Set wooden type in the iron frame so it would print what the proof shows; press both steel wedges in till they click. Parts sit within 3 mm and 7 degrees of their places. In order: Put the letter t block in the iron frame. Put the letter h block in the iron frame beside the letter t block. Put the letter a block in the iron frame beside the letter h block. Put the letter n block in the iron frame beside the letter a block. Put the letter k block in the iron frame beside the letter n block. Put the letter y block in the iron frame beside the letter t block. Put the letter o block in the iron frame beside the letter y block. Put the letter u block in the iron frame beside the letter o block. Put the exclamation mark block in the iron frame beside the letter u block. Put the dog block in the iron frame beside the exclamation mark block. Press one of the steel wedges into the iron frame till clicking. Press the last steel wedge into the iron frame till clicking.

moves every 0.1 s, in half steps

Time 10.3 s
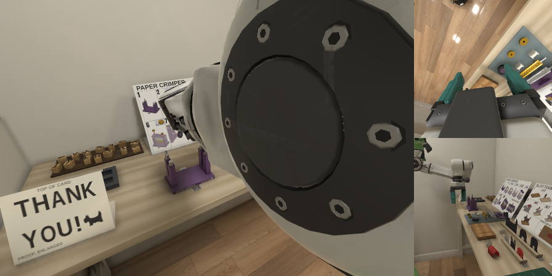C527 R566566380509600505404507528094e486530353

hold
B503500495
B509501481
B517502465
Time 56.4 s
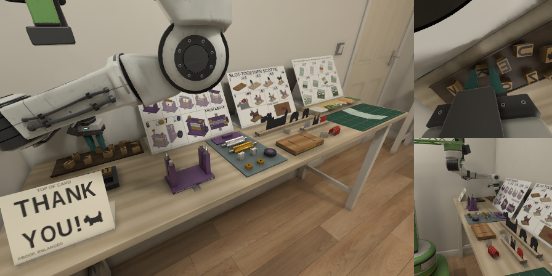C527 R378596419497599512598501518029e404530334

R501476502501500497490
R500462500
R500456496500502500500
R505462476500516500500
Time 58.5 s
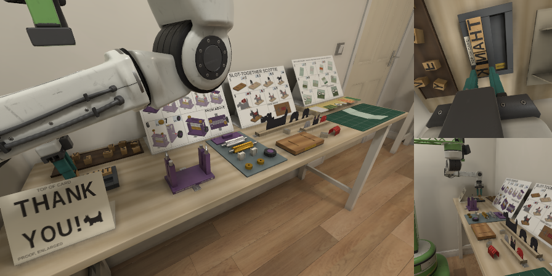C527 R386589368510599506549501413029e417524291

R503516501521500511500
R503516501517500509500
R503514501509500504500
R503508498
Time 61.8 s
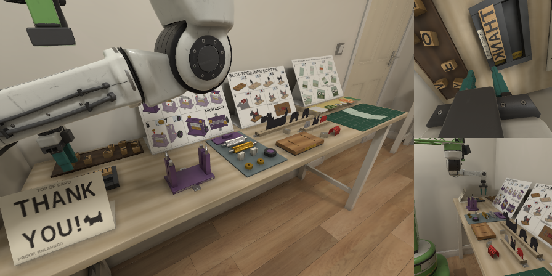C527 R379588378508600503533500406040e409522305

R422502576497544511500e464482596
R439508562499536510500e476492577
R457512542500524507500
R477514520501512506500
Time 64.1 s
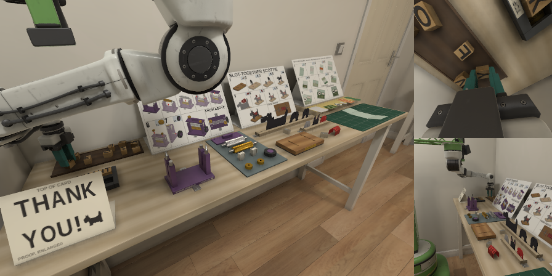C527 R363595394500600500500500400029e404523324

R502462499
R505458497
R520464491500494500500e499474482
R540476481499488498500e506484464
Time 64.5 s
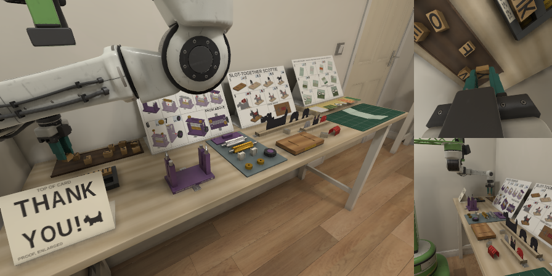C527 R364587393499600500502500400029e403519321

R567484467499480498500e515494442
R585486459500474500500e521498429
R594488454500472500500e526500426
R597494452499472498500e528502433
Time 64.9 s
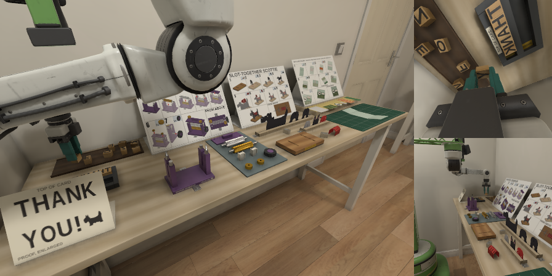C527 R381584385499600500519500402029e408518307

R598500454499474498500e530506436
R598504454499474498500e532508439
R595510453501472497500
R592514455501472497500
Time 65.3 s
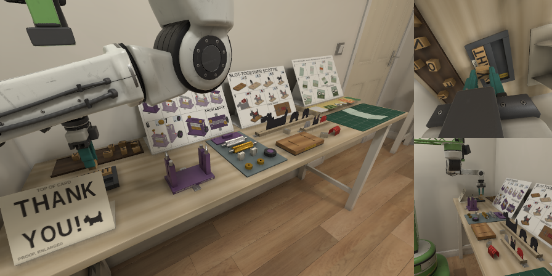C527 R402585375499600500539500408029e415520293

R575514465499478498500
R551514477499486498500
R525514487499492498500
R507514496
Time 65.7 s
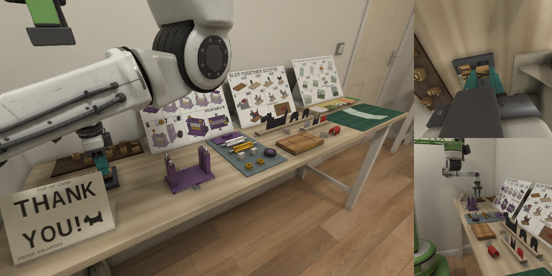C527 R414588369500600500550500413029e420523287

R500508500
hold
hold
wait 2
R500508500511502507500
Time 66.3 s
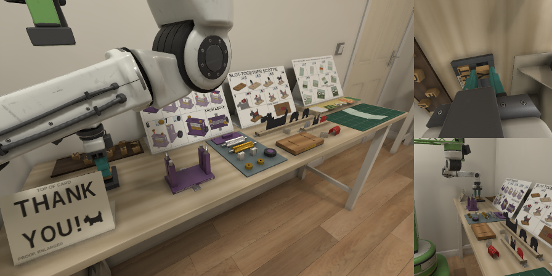C527 R414589369500600500550500413029e420524287

R498516501522502513500
R498516501515500510500
R500514500506500503500
R501510497
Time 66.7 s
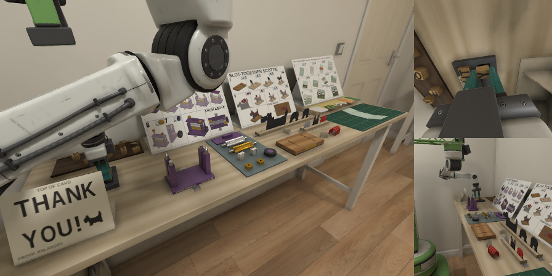C527 R413593369494599510549512413029e426528282

R502504496
R502506499495500499500
R500508500488500495500
R499510503486500492500
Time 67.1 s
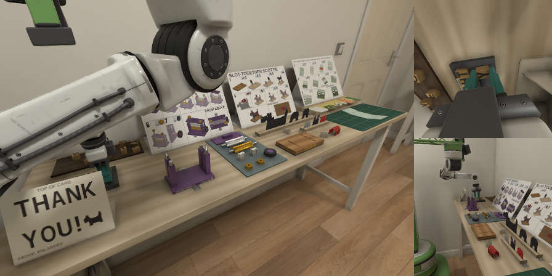C527 R413594369496600506549508413029e424528283

R499510503486500492500
R502508503
R505504504
hold
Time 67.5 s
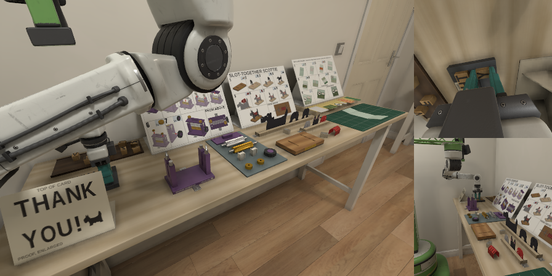C527 R414596370499600500549500413029e421528288

hold
R501500502500500500510
R501500502500500500508
hold
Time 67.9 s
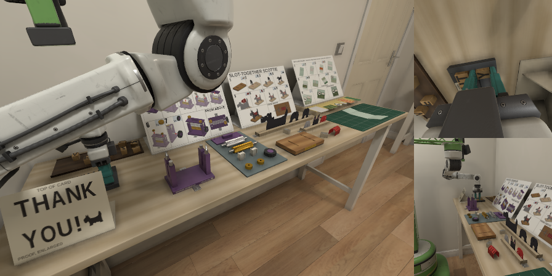C527 R414596370499600500549500413032e420528288

hold
hold
hold
hold
hold
